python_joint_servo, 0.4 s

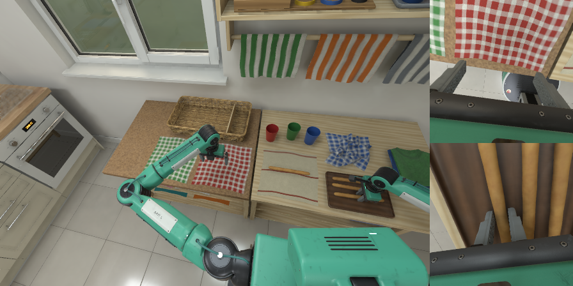R joints 77 64 -91 114 79 -80 -40, 506 -326 20, 0 0 -100, 100 3 0, 23. L joints 89 72 -80 115 93 -98 43, 495 390 185, 0 0 -100, 0 -100 0, 110. Torso joints 543. Base. Camera 19 180 1038, 55 22 -80, 23 -97 -11
right.servo_j([1.335, 1.111, -1.594, 1.990, 1.377, -1.394, -0.705])
right.gripper.move(0.023)
left.servo_j([1.546, 1.263, -1.396, 2.009, 1.629, -1.709, 0.750])
left.gripper.move(0.110)
torso.move(0.543)
base.move(0.000, 0.000, 0.000)

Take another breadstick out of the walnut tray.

right.servo_j([1.336, 1.111, -1.594, 1.990, 1.378, -1.396, -0.706])
right.gripper.move(0.017)
